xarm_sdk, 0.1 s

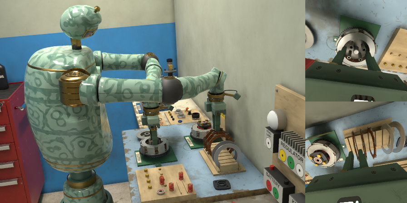R 590 -100 970, 0 0 -100, -1 -100 0, 16. L 331 -40 921, 0 0 -100, 0 -100 0, 57. Base. Camera 186 -1340 1519, 11 94 -31, 99 -14 -7
right.set_servo_cartesian([590.2, -100.4, 970.2, -179.9, 0.1, -0.6])
right.set_gripper_position(125)
left.set_servo_cartesian([331.4, -40.2, 920.9, 179.8, 0.0, -0.2])
left.set_gripper_position(439)
base.move(0.0, 0.0, 0.0)

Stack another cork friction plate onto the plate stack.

right.set_servo_cartesian([590.1, -101.4, 965.9, -180.0, 0.1, -0.5])
left.set_servo_cartesian([330.7, -40.0, 915.8, 179.7, 0.0, -0.2])
left.set_gripper_position(453)
base.move(0.1, 0.0, 0.0)
